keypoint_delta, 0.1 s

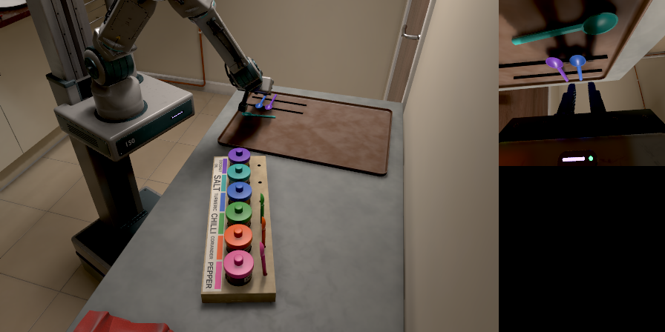R 34 619 1159, 23 66 72, -95 -1 31, 20. Base. Camera 679, 0 63 77, 100 1 0

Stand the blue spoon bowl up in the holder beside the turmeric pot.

R499507501504500498504500499 B500500500
